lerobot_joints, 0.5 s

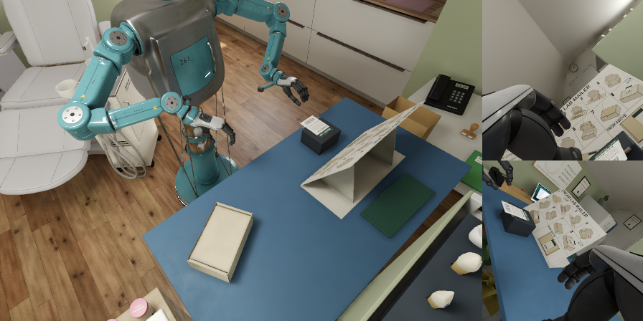R joints 57 64 -69 131 36 -52 48, 438 -180 182, 20 11 -97, 86 46 22, 58, tips 15 10 124, 21 83 126, 5 83 125. L joints 56 56 -99 112 -56 -62 122, 518 213 150, 81 -14 -58, -57 10 -82, 29, tips 15 -25 124, 21 -69 125, 4 -69 126. Torso joints 420. Base. Camera 972 -617 898, -45 44 -77, 75 66 -6
{"right_j1.pos": 56.7, "right_j2.pos": 64.2, "right_j3.pos": -69.4, "right_j4.pos": 131.2, "right_j5.pos": 35.6, "right_j6.pos": -52.1, "right_j7.pos": 48.2, "right_grip.pos": 61, "right_thumb_x.pos": 15.2, "right_thumb_y.pos": 10.3, "right_thumb_z.pos": 124.0, "right_index_x.pos": 21.2, "right_index_y.pos": 83.5, "right_index_z.pos": 125.7, "right_middle_x.pos": 4.5, "right_middle_y.pos": 83.3, "right_middle_z.pos": 125.3, "left_j1.pos": 55.8, "left_j2.pos": 56.1, "left_j3.pos": -99.5, "left_j4.pos": 111.5, "left_j5.pos": -56.1, "left_j6.pos": -62.2, "left_j7.pos": 122.5, "left_grip.pos": 30, "left_thumb_x.pos": 15.0, "left_thumb_y.pos": -25.0, "left_thumb_z.pos": 124.5, "left_index_x.pos": 20.8, "left_index_y.pos": -68.7, "left_index_z.pos": 125.0, "left_middle_x.pos": 4.2, "left_middle_y.pos": -68.6, "left_middle_z.pos": 125.6, "t1.pos": 420.1, "forward.pos": 0.0, "left.pos": 0.0, "turn_left.pos": 0.0}

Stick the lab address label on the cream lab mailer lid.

{"right_j1.pos": 56.7, "right_j2.pos": 64.3, "right_j3.pos": -69.3, "right_j4.pos": 131.3, "right_j5.pos": 35.6, "right_j6.pos": -52.2, "right_j7.pos": 48.2, "right_grip.pos": 60, "right_thumb_x.pos": 15.3, "right_thumb_y.pos": 10.4, "right_thumb_z.pos": 124.0, "right_index_x.pos": 21.3, "right_index_y.pos": 83.4, "right_index_z.pos": 125.7, "right_middle_x.pos": 4.6, "right_middle_y.pos": 82.9, "right_middle_z.pos": 125.5, "left_j1.pos": 53.9, "left_j2.pos": 49.5, "left_j3.pos": -101.2, "left_j4.pos": 97.8, "left_j5.pos": -62.1, "left_j6.pos": -60.1, "left_j7.pos": 131.8, "left_grip.pos": 30, "left_thumb_x.pos": 15.4, "left_thumb_y.pos": -24.7, "left_thumb_z.pos": 123.9, "left_index_x.pos": 20.8, "left_index_y.pos": -68.7, "left_index_z.pos": 124.9, "left_middle_x.pos": 4.3, "left_middle_y.pos": -68.2, "left_middle_z.pos": 125.2, "t1.pos": 419.6, "forward.pos": 0.1, "left.pos": 0.2, "turn_left.pos": 0.0}
